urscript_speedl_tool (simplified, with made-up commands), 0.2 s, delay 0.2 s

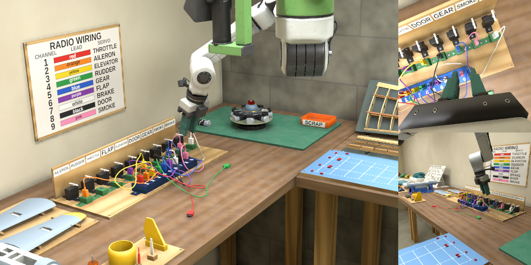R -60 622 1953, -26 93 27, 70 -1 71, 28. Base. Camera 756, -1 31 95, 100 3 0

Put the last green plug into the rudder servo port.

speedl(in_tool([-0.068, 0.017, -0.012, 0.28, -0.54, -1.25]), a=5)
rq_move(180)
set_base([0.000, 0.000, 0.00])
